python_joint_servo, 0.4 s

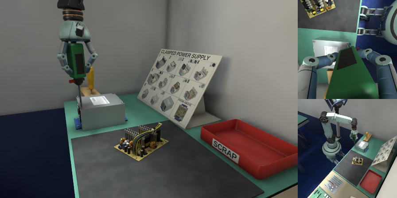R joints -34 -12 113 -9 71 -119, 293 159 220, -2 -5 -100, -91 41 -1, 38, tips 0 -28 145, 31 14 146, -9 16 141. Torso joints 92. Base. Camera 247 -522 330, 39 87 -31, 91 -41 1
arm.servo_j([-0.587, -0.205, 1.969, -0.164, 1.235, -2.079])
arm.gripper.move(0.038)
arm.move_thumb(0.000, -0.028, 0.145)
arm.move_index(0.031, 0.014, 0.146)
arm.move_middle(-0.009, 0.016, 0.141)
torso.move(0.092)
base.move(0.000, 0.000, 0.000)

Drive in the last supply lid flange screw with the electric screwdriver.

arm.servo_j([-0.596, -0.211, 1.959, -0.168, 1.255, -2.278])
arm.gripper.move(0.022)
arm.move_thumb(0.001, 0.001, 0.131)
arm.move_index(-0.010, -0.006, 0.122)
arm.move_middle(0.010, -0.005, 0.124)
